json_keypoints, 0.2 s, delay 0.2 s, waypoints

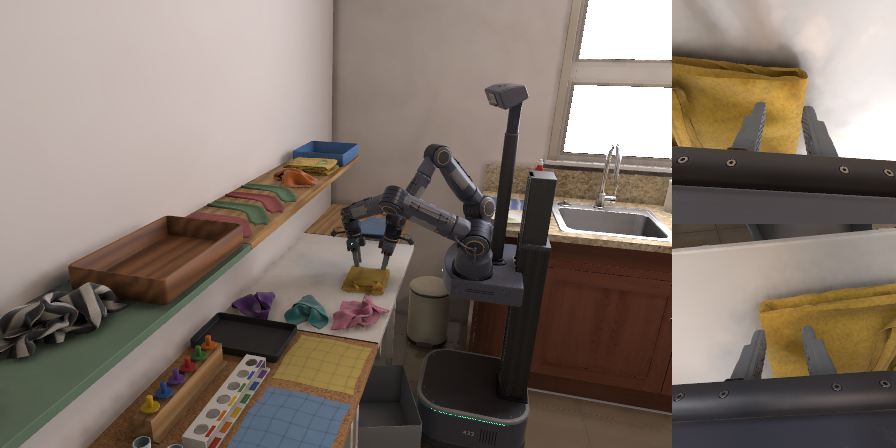R 428 61 797, 17 0 -98, -3 100 0, 37. L 547 65 797, -18 -1 -98, 3 -100 0, 37. Base. Camera 70 2009 1670, 27 -90 -33, -96 -29 1
{"right": {"points": [407.0, 60.6, 914.9, 428.6, 32.5, 796.8, 427.0, 89.7, 796.7]}, "left": {"points": [568.0, 65.8, 914.6, 547.9, 36.1, 796.6, 545.9, 93.3, 796.4]}, "base": [0.0, 0.0, 0.000]}

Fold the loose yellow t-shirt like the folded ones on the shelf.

{"right": {"points": [408.7, 54.9, 890.9, 430.3, 26.7, 772.8, 428.7, 83.9, 772.7]}, "left": {"points": [570.0, 62.4, 890.8, 550.9, 32.9, 772.6, 549.0, 90.1, 772.4]}, "base": [0.0, 0.1, 0.000]}
